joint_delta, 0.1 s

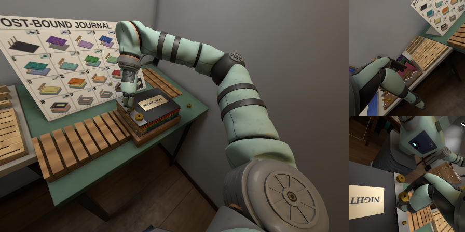R joints 109 71 -81 87 -80 119 40, 509 -217 117, 0 1 -100, -77 64 1, 15, tips 12 21 104, 12 60 105, 5 37 55. L joints 91 105 -30 134 132 -106 93, 431 270 234, 0 0 -100, -100 0 0, 81, tips 13 10 103, 18 -89 104, 3 -90 105. Torso joints 111. Base. Head -44 32. Camera 224 -63 411, 41 -59 -69, -66 -72 22

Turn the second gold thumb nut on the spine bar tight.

R582426393457370679145501t501499500i500500500m500500505 L498501500500499502499500 B500500500
